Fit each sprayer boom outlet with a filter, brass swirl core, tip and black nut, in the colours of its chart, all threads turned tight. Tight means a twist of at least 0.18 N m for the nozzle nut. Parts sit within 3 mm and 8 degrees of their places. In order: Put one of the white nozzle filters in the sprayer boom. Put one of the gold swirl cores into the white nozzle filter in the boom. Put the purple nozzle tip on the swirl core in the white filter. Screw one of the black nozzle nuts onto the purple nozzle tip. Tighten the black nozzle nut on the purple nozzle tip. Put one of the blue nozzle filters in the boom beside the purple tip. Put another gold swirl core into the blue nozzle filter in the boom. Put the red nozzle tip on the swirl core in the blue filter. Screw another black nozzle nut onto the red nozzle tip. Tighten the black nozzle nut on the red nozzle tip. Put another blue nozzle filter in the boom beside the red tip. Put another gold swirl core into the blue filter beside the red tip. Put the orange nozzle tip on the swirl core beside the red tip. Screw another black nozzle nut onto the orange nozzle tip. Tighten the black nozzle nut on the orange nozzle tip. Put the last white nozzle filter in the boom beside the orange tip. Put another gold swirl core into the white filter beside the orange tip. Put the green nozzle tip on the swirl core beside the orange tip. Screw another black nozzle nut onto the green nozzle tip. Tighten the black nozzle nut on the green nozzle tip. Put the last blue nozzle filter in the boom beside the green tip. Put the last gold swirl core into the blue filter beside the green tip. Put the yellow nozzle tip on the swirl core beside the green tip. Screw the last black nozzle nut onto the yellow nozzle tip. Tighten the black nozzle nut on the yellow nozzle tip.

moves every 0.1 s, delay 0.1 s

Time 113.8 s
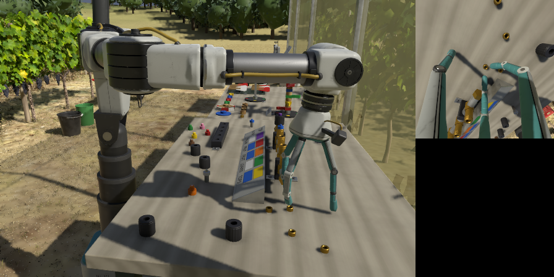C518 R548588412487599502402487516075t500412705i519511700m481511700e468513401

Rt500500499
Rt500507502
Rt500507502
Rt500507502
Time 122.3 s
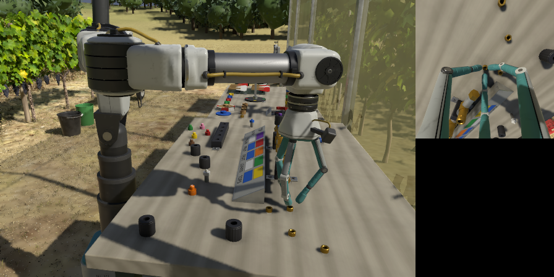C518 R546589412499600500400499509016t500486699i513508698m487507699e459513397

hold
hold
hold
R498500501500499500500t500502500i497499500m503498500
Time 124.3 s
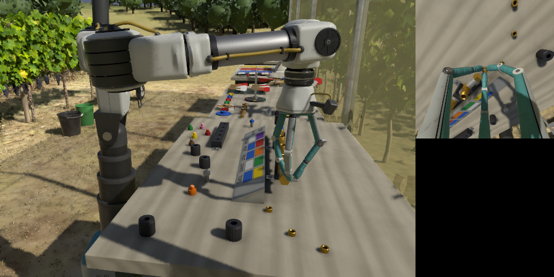C518 R547578419500600500400500493010t500489699i510506699m490505699e461511398

R507474563500481500500e530491515
R508478565500481500500e531490517
R508481566500481501500
R508484566500481500500
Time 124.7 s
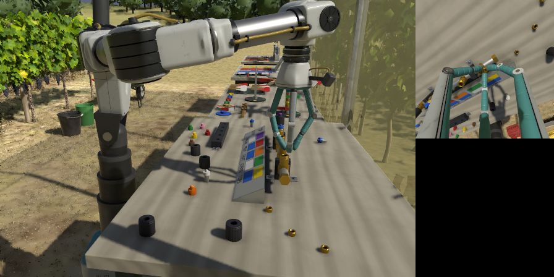C518 R550568438501600500404501471010t500489699i510506700m490506700e470508402

R508487567500481500500
R508489567500480500500
R507491568501480500500
R508492568501481500500
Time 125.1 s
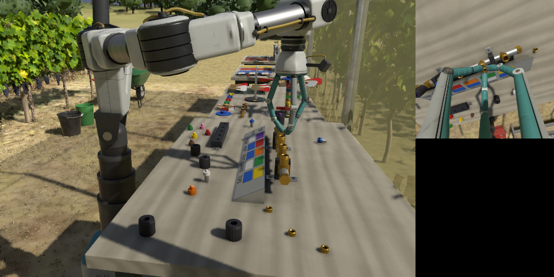C518 R553563462500600500414500449010t500489699i510506700m490506700e483506411

R508495568501481500500
R508497567500481500500e535495537
R508500566500481500500
R507504559500481499500
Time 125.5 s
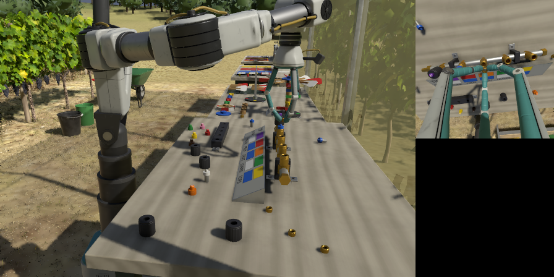C518 R556561484500600500427500431010t500489699i510506700m490506700e495504422

R505508548500481499500
R503509533501484499500t500504499i490497496
R501506518
R499502508501495500500
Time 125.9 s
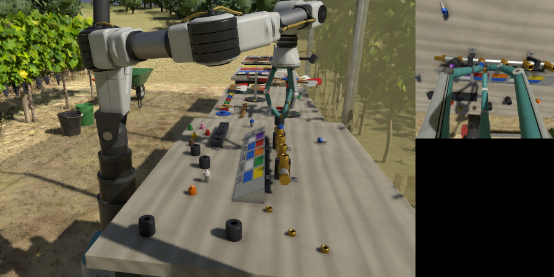C518 R558563501500600500443500418010t500489699i510506699m490506700e503504433

R498500503500498500500
hold
R499499501i493496498m510495496
hold
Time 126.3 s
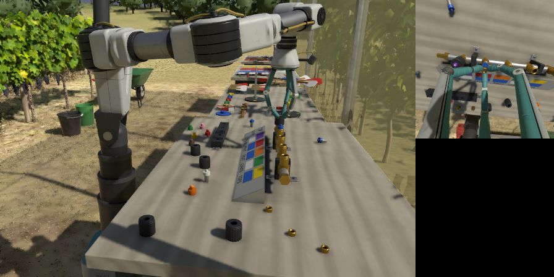C518 R558564503500600500447500415010t500488699i509507699m490506700e504505434

R499501500
R498503500
R498505500
R498506501
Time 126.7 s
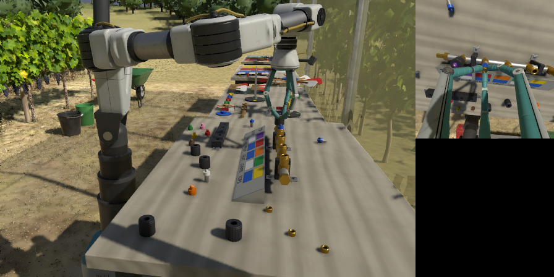C518 R558565503500600500447500415010t500488699i510506699m490506700e504505433

R498506501i491495497
R499507501
R499506501
R499506501
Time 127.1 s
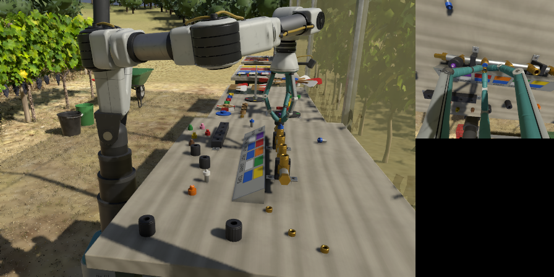C518 R558567503500600500447500415010t500488699i510506699m490506700e504506433

R499506501
R499507501
R498506501
R498504501
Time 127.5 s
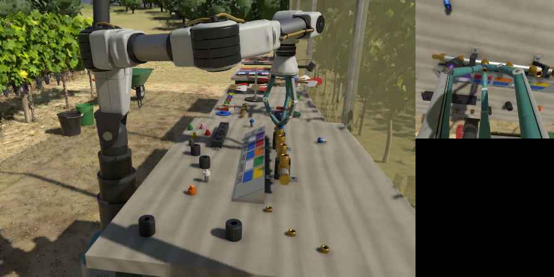C518 R558570503500600500447500415010t500488699i510506699m490506700e504507433

hold
R499500501
Ri492496497m509494496
hold
hold
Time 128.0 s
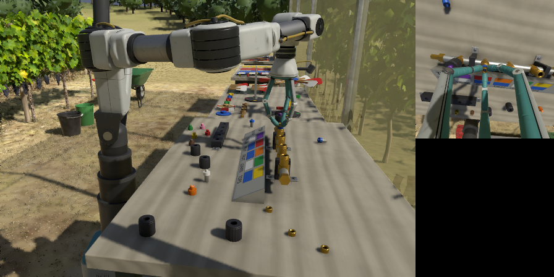C518 R558571503500600500447500415010t500488699i510506699m490505699e504508433

R499499501499499500500t500503499i496498498m505497498
Rt500499500i500500501m500501500
Ri501501500m500501500
Rt500498500i501501500m499501500
Rt500498500i502501500m499501500
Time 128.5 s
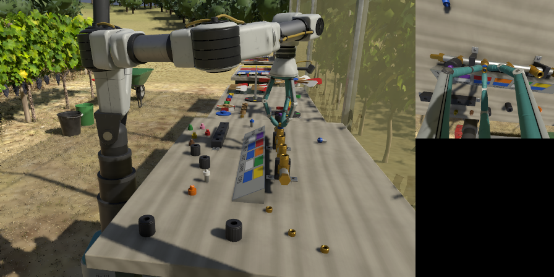C518 R558571503500600500448500415013t500487699i511506700m489506700e504508433

Rt500497500i502501500m498502500
Rt500492500i508504500m492505500
Rt500488500i511506500m489507500
Rt500491500
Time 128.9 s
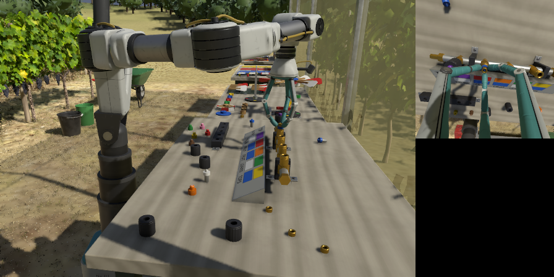C518 R558571502500600500448500415020t500482699i514508700m486508700e504508433

hold
Ri502501500
R499494501
R499485501500501500500
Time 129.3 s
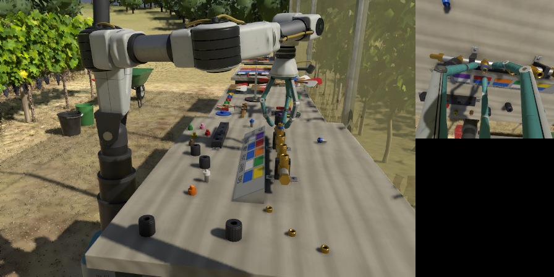C518 R558571502500600500448500415040t500473699i523513700m477513700e504508433

R492481507
R480485518500502500500
R467495529500502500500
R458505537500502500500
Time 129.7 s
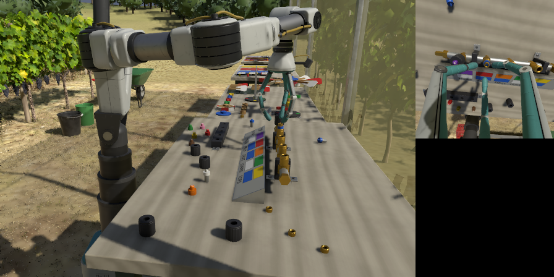C518 R555566505500600500447500415041t500473699i523513700m477514700e504506433

R452511541500502500500
R450515542500503500500
R449516543e509506514
R449517543500503500500e510507516
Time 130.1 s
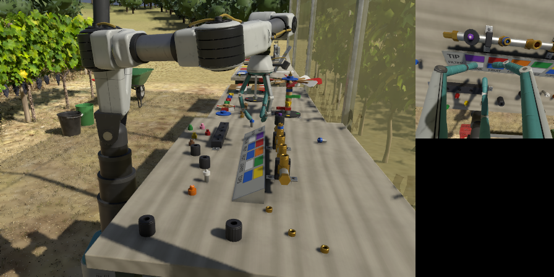C518 R542569516501600500445500417041t500473699i523513700m477514700e506507436

R449518543e512507521
R449518543501503501500e513508525
R450518543
R450519542500503501500
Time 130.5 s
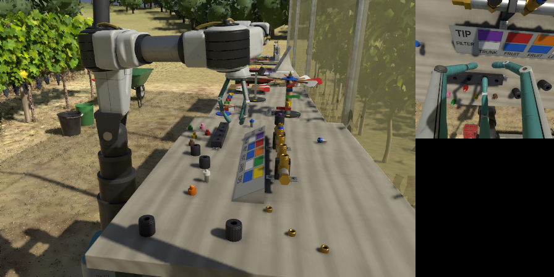C518 R526575530501600500442500418041t500473699i523513700m477514700e510509444

R450519542500503500500
R451519541
R456518538500502500500
R463516531500502500500
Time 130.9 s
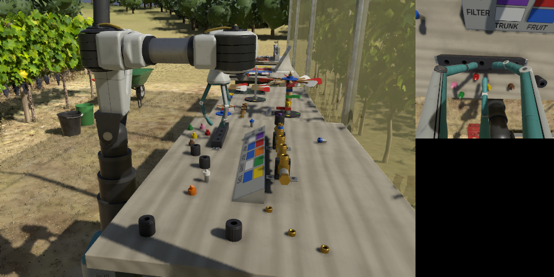C518 R510582544501600500440500420041t500473699i523513700m477514700e515512456

R473512522500502501500
hold
R493502505501501500500
hold
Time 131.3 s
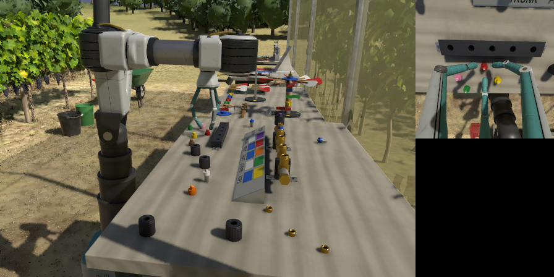C518 R500587552500600499438499422041t500473699i523513700m477514700e518515466

hold
hold
R499511501500505500500t500502500i497498500m503498500
R498522501500509500500t500504500i495497500m504497500
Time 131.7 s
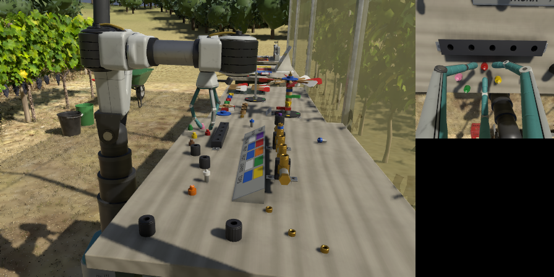C518 R500587552500600500438500422040t500473699i523513700m477514700e518515466

R498522501500509500500t500504500m504497500
Rt500504500i495497500m504497500
R499505501t500504500i495497500m505498500
R499501501t500504500i495497500m505498500
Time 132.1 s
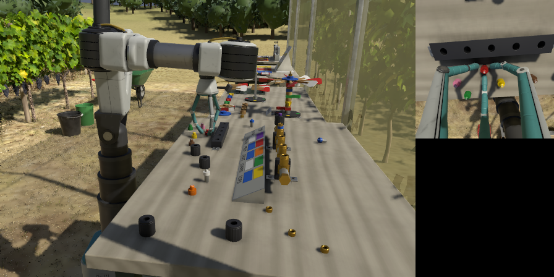C518 R499593552500600500431500428028t500479699i517510700m482510700e518518466

Rt500504500i495497500m505498500
Rt500504500i495497500m504497500
Rt500504500i495497500m504497500
Rt500501500i497498499m502498499
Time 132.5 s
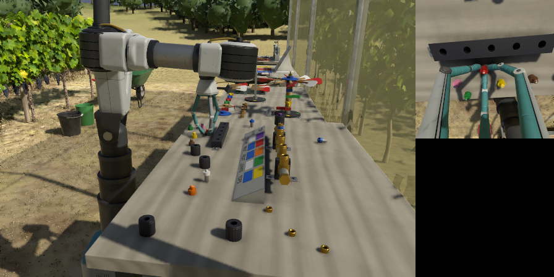C518 R499593552500600500431500428018t500483699i512507700m487508700e518519466

Rt500505498i493496497m508496497
Rt500509496i488493494m513493494
R499494501t500510497
R499484501t500508498i489494496m511493496
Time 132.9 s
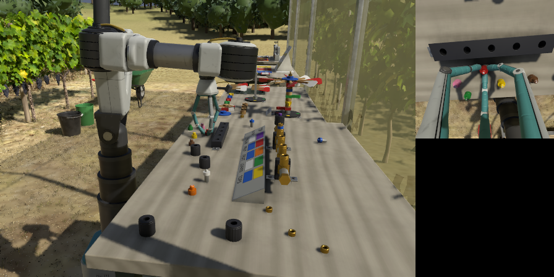C518 R499593552500600500431500428016t500483699i511506700m488507699e518519466

R504473497499497500500t500507498i490495496m510494496
R514465489499492500500i491495497m509494497
R526463479500487501500t500506498i492495497
R536464469500483501500
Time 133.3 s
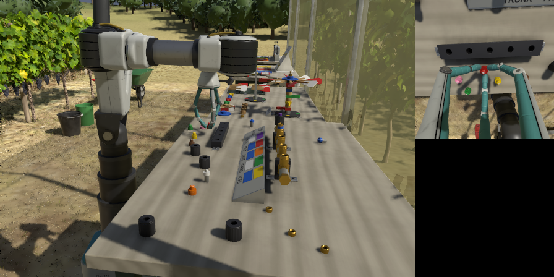C518 R502585550500600500435500424016t500484699i511506699m488507699e518515465

R543468463500480500500m509494497
R547471460500479500500i492496497m508494497
R548473459500479500500
R549475459500479500500
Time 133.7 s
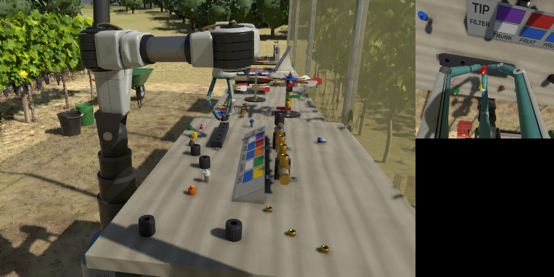C518 R516575538500600500452500412016t500483699i511506699m488507699e514510452

R550477458499479500500
R550479458499478499500
R551480457499478499500i493495497m509495497e486491476
R551482457500478499500e487491479
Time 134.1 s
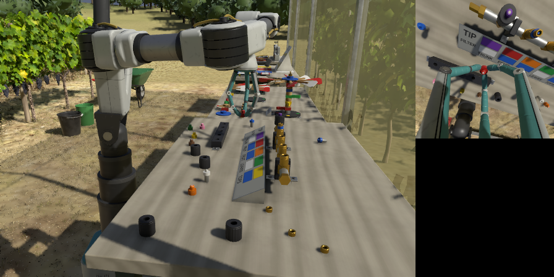C518 R533568524499600500475500403016t500483699i511506699m487507699e509507441

R551484457500479499500
R550486457500479499500
R545491461500479499500
R536498469499479500500
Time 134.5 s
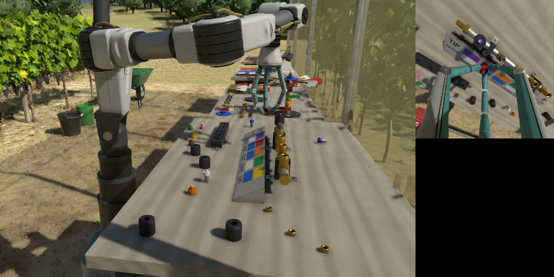C518 R550563510500600500498500400016t500483699i511506699m488507699e505505435

R525502479499482500500
R513503489
R505501496500494499500
hold
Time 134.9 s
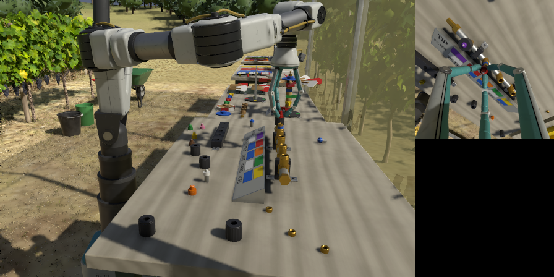C518 R558563503499600500516500401016t500483699i511506699m488507699e504505434

hold
hold
Ri492496498m508494497
R500500500
R501501499
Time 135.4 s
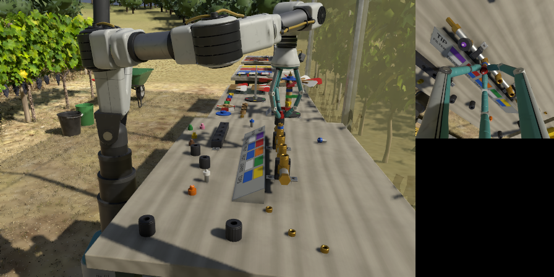C518 R558563503500600500518500402016t500483699i511506699m488507699e504505434

R501504498
R500505499
R499506500
R499506501
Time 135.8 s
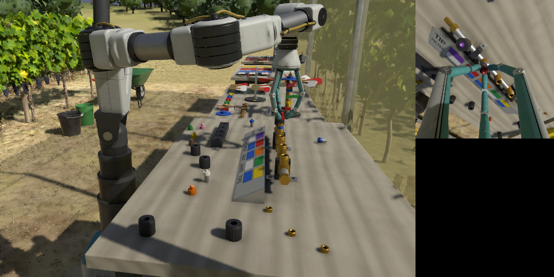C518 R559565502500600500518500402016t500483699i511506700m488507699e504506434

R499506502
R499506501
R499507501
R499507501
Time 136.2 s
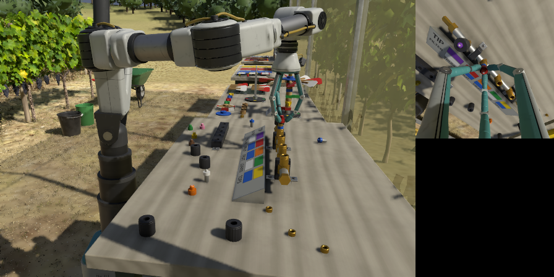C518 R559567502500600500518500402016t500483699i511506700m488507699e504507433

R499507501
R499506501
hold
hold
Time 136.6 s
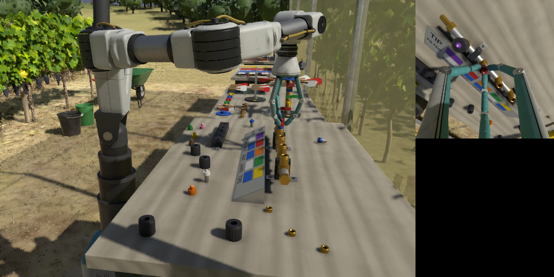C518 R559570502500600500518500402016t500483699i511506700m487507699e504508433

hold
hold
Rt500504499i495496498m506496498
R499499501500499500500t500501499i498499499m502499499
